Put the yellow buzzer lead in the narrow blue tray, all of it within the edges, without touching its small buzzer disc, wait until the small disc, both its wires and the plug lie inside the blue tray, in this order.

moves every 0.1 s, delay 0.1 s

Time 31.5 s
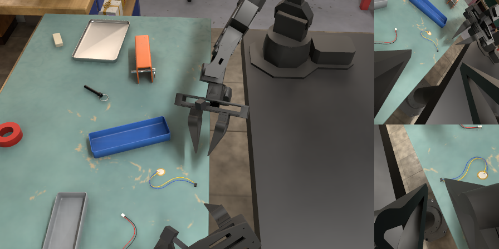C547 R507655370481568429404501527024 L501632320482554582585466541066

R493503483499498502500
R491511478500498502500
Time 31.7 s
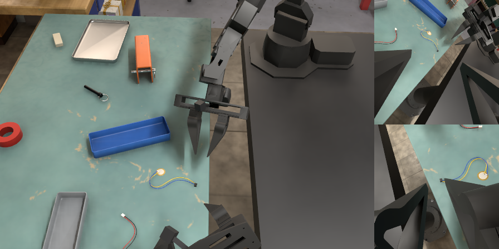C547 R507655369481568429404501526024 L501632320482554582585466541066

R491517476501498503500
R492518477
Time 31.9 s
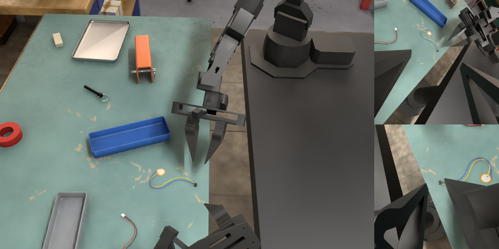C547 R506659366482569430403500526024 L501632320482554582585466541066

R493517479
R494512483
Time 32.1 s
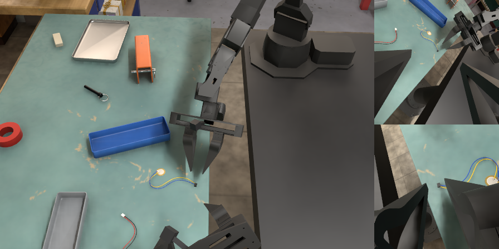C547 R505664364481570431403499525024 L501632320482554582585466541066

R494506486
R496499489
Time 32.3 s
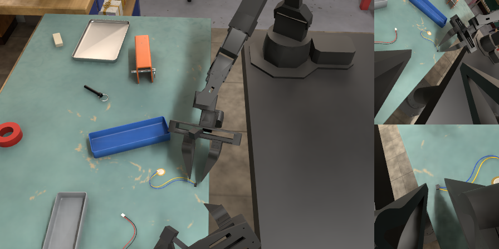C547 R504667362481570431403498524024 L501632320482554582585466541066

R497494491
hold
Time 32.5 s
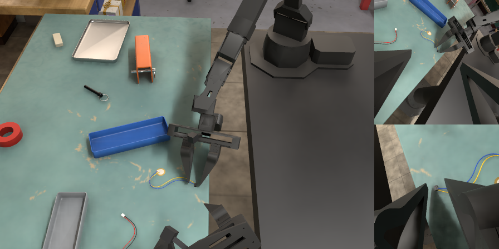C547 R503669362481570431403499525024 L501632320482554582585466541066

hold
R500496494498499501500
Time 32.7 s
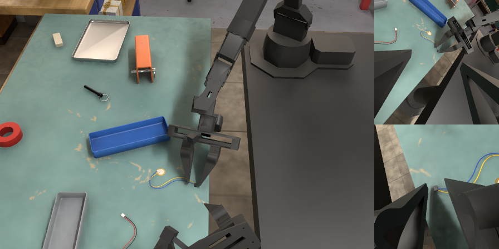C547 R503669361481570431403499525024 L501632320482554582585466541066

R501501495499499501476
R501502495
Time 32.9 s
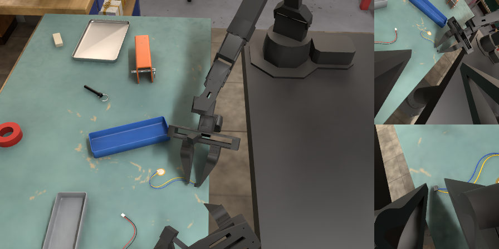C547 R503670361481570431403499525024 L501632320482554582585466541066

hold
hold
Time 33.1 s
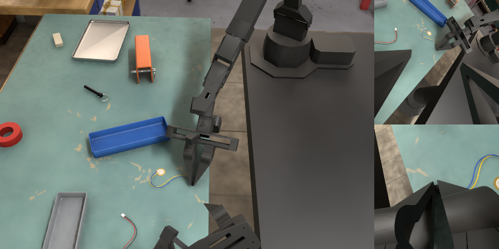C547 R502670362481570431403498525005 L501632320482554582585466541066

R505499495
hold
hold
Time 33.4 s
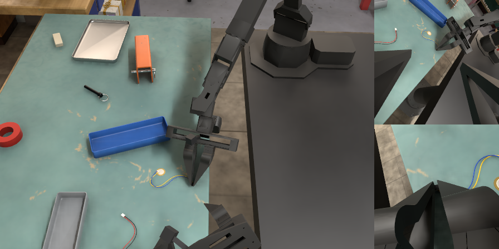C547 R502670361481569431403498526005 L501632320482554582585466541066

R500483495497500501500
R495467495496500502500
R492454496495500503500
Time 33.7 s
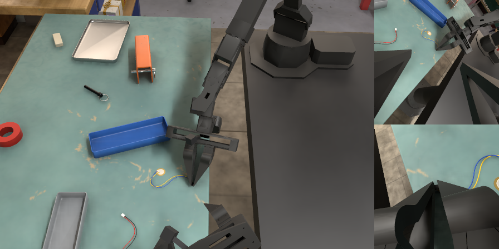C547 R503670361481570431403499526005 L501632320482554582585466541066

R489441498495500504500
R484430501495501505500
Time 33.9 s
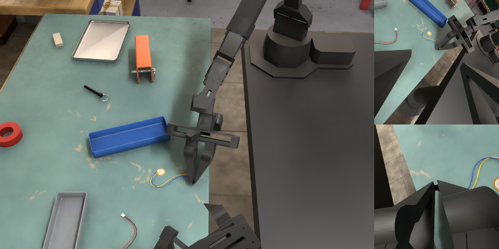C547 R503666361482570431403500526005 L501632320482554582585466541066

R481424506496502505500
R479418509496503505500
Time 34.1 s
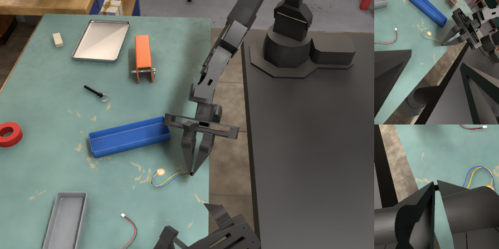C547 R501659362481569430404501527005 L501632320482554582585466541066

R478415513496505505500
R476415517496506506500
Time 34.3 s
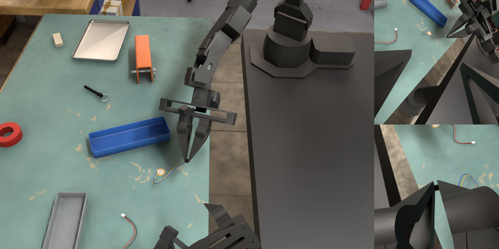C547 R499649364480569430404501529005 L501632320482554582585466541066

R475416521496508506500
R474419525496510506500
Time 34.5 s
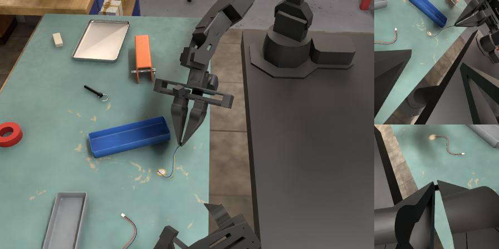C547 R496639366477568431405500532005 L501632320482554582585466541066

R475424531495512505500
R477435540496513505500
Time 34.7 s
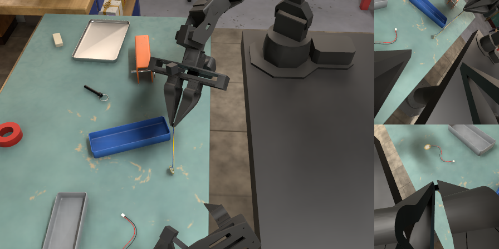C547 R492630370472568432407500538005 L501632320482554582585466541066

R479447548496514504500
R481460552497512504500
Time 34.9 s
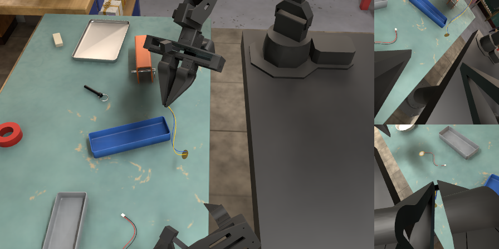C547 R489623376467567434410499544005 L501632320482554582585466541066

R485474552497509504500
R488484547498506503500
